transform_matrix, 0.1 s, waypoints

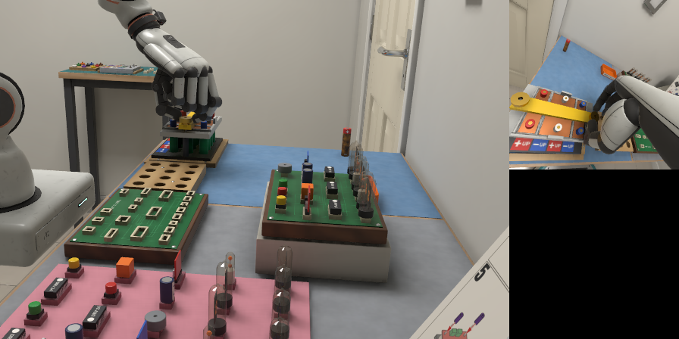R 377 202 87, 0 0 -100, 95 -32 0, 12, tips 24 43 154, 25 91 157, 9 62 105, -14 57 93, -30 56 84. Base. Camera 609 -862 338, -8 95 -31, 100 9 4
matrix: 0.321 0.947 0.003 0.377 0.947 -0.321 0.001 0.202 0.002 0.002 -1.000 0.087; gripper: 0.012; thumb: 0.024 0.043 0.154; index: 0.025 0.091 0.157; middle: 0.009 0.062 0.105; ring: -0.014 0.057 0.093; little: -0.030 0.056 0.084
base: 0.000 0.000 0.000

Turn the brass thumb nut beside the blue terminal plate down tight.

matrix: 0.325 0.946 0.006 0.377 0.946 -0.325 0.005 0.202 0.006 0.004 -1.000 0.087; gripper: 0.006; thumb: 0.024 0.047 0.154; index: 0.025 0.086 0.157; middle: 0.009 0.062 0.106; ring: -0.014 0.056 0.092
